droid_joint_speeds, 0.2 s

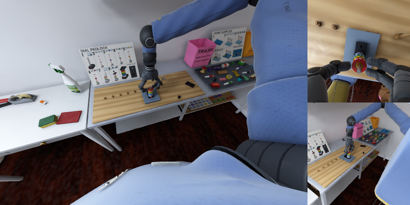R joints 113 30 -120 118 -65 10 -108, 663 -109 91, 0 1 -100, 22 -98 -1, 38, tips 0 -31 158, 15 29 160, -15 29 160. Torso joints 630. Base. Camera 130 -21 638, 60 -13 -79, -21 -98 0

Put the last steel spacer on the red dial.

[0.11, 0.02, 0.07, 0.02, -0.07, 0.12, 0.01, 0.75, 0.000, 0.000, 0.000, 0.000, 0.000, 0.000, 0.000, 0.000, 0.000, 0.000, 0.000, 0.000, 0.00]
